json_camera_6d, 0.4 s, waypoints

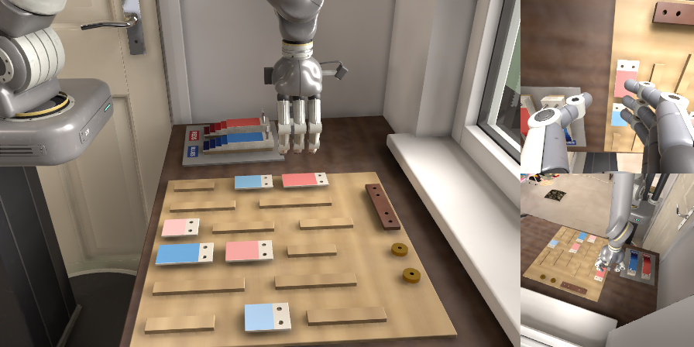R 75 -79 1027, 2 87 50, 6 49 -87, 52, tips 0 -39 176, 30 37 178, 0 36 178, -30 37 178. Camera 548, -2 -87 -50
{"arm": {"position": [0.075, -0.079, 1.027], "rotation": [0.998, -0.042, 0.041, 0.057, 0.494, -0.867], "gripper": 0.052, "thumb": [0.000, -0.039, 0.176], "index": [0.030, 0.037, 0.178], "middle": [0.000, 0.036, 0.178], "ring": [-0.030, 0.037, 0.178]}}

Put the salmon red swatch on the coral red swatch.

{"arm": {"position": [0.104, -0.024, 1.008], "rotation": [0.999, -0.037, 0.029, 0.043, 0.489, -0.871], "gripper": 0.052, "thumb": [0.000, -0.039, 0.176], "index": [0.030, 0.037, 0.178], "middle": [0.000, 0.037, 0.178], "ring": [-0.030, 0.037, 0.178]}}
